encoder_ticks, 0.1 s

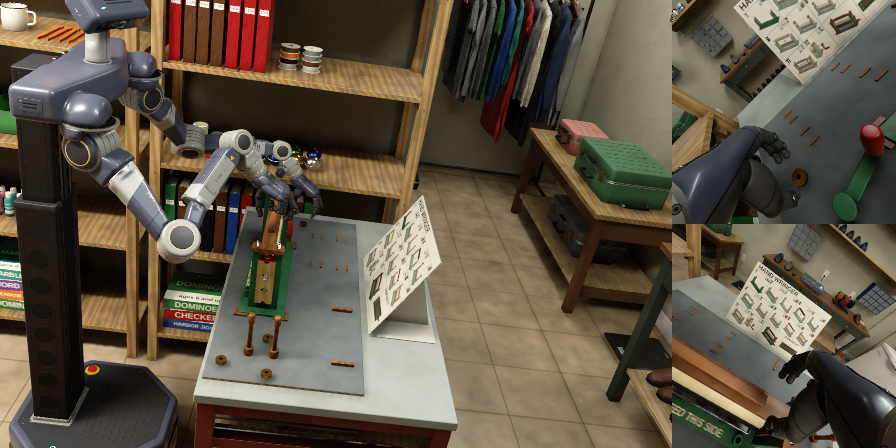R joints 16 55 -56 102 25 -100 53, 513 -34 279, -1 8 -100, 100 1 -1, 54, tips 15 12 124, 24 81 125, 7 81 125, -10 40 66, -22 39 59. L joints 54 49 -56 51 57 -52 -30, 602 425 65, 0 0 -100, -99 16 0, 41, tips 15 -19 124, 23 -74 125, 6 -74 125, -10 -40 66, -21 -40 59. Torso joints 667. Base. Camera 585 -1648 1114, 6 89 -46, 99 1 14
2230,2679,1408,3204,2332,905,2650,54,15,12,124,24,81,125,7,81,125,-10,40,66,-22,39,59,2664,2608,1408,2629,2692,1458,1708,41,15,-19,124,23,-74,125,6,-74,125,-10,-40,66,-21,-40,59,667,0,0,2048

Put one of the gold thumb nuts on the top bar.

2230,2679,1407,3203,2331,906,2650,54,15,12,124,24,81,125,6,82,125,-10,40,66,-21,39,59,2653,2601,1398,2588,2712,1497,1681,40,16,-19,124,23,-74,125,6,-74,125,-10,-40,66,-21,-40,60,667,0,0,2048
